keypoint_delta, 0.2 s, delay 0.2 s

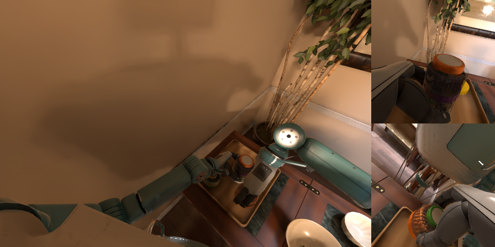R 200 499 166, 0 100 0, -75 0 -66, 60, tips 15 11 124, 21 86 125, 4 86 125. L 218 571 280, 75 62 -25, -32 0 -95, 61, tips 15 -9 124, 21 -85 125, 4 -85 125. Base. Camera 621, 0 72 69, 100 0 0

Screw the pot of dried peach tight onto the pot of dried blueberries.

R505425571480499497520499499t501524497i499483499m500490499 L500500500505500514495500486t502473496i499519498m500511498 B500500500
